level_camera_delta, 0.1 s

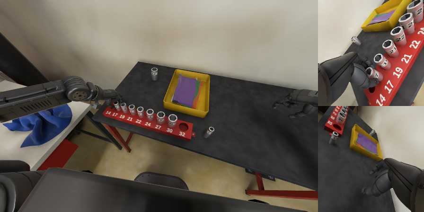R 466 324 229, 11 99 8, -61 0 80, 25, tips 12 13 105, 13 66 105, 5 37 62, -8 34 56, -18 33 50. L -222 434 346, 0 100 -1, -61 -1 -79, 25, tips 12 -21 104, 20 -59 105, 5 -59 105, -9 -35 48, -18 -35 43. Base. Head 8 52. Camera 502, 0 79 61, 100 0 0

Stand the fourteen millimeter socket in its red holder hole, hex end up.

R500500500500500500499t500500500i500500500m500500500r500500499l500500500 L500500500500500500503t500502500i500500500m500500500r500501503l500502504 B500500500 E500500
